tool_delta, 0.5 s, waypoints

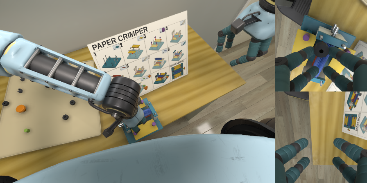R 273 295 275, 0 100 0, -45 0 89, 40, tips 19 -28 131, 19 28 131, -19 28 131, -19 -28 132. L -21 475 128, 6 100 6, -74 0 68, 19, tips 19 18 131, 19 -18 131, -19 -11 129, -19 11 129. Base. Head -13 63. Camera 600, 0 89 45, 100 0 0

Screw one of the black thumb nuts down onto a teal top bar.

R500500500500500500499i500500500m500500500r500500500 L509500511500500500484t500496499i500507498m500500500r500500500 B500500500
